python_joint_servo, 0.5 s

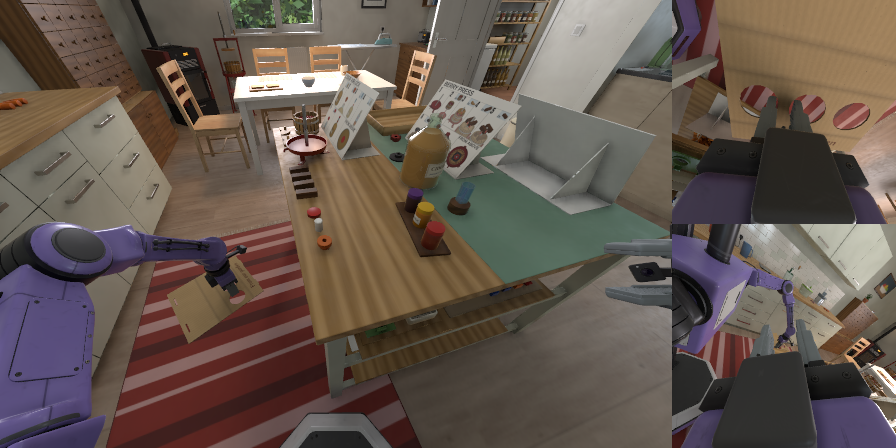R joints 136 119 81 126 26 -99 -66, 258 -292 1094, 0 100 1, 71 0 70, 34. L joints 109 31 16 77 -30 -45 156, 545 364 572, 0 0 -100, 72 69 0, 23. Torso joints 553. Base. Camera 133 -1 1280, 72 0 -69, 0 -100 0
right.servo_j([2.369, 2.080, 1.407, 2.204, 0.456, -1.732, -1.157])
right.gripper.move(0.034)
left.servo_j([1.895, 0.534, 0.279, 1.344, -0.531, -0.778, 2.726])
left.gripper.move(0.023)
torso.move(0.553)
base.move(0.000, 0.000, 0.000)

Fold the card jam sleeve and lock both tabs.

left.servo_j([2.164, 0.642, 0.306, 1.469, -0.503, -1.041, 2.610])
left.gripper.move(0.018)
